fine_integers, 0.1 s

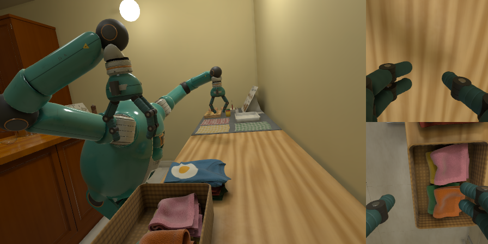R 266 -445 1051, 3 2 -100, 100 1 3, 79, tips 0 -49 145, 12 48 147, -12 48 147. L 437 359 970, 0 0 -100, 100 -1 0, 36, tips 0 27 145, 12 -26 147, -12 -26 147. Base. Camera 512 -887 1156, -24 95 -18, 97 22 -12
26590,-44492,105130,22058,22255,473,7926,0,-4859,14549,1152,4787,14674,-1151,4767,14663,43744,35912,96999,-22325,-22091,7,3625,0,2716,14543,1152,-2604,14673,-1151,-2636,14661,0,0,0

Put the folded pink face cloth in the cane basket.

25609,-44706,106222,22152,22294,369,7945,0,-4820,14546,1152,4791,14663,-1152,4821,14652,43749,35907,97006,-22326,-22091,3,3659,0,2711,14549,1151,-2611,14670,-1152,-2652,14670,-4,6,2
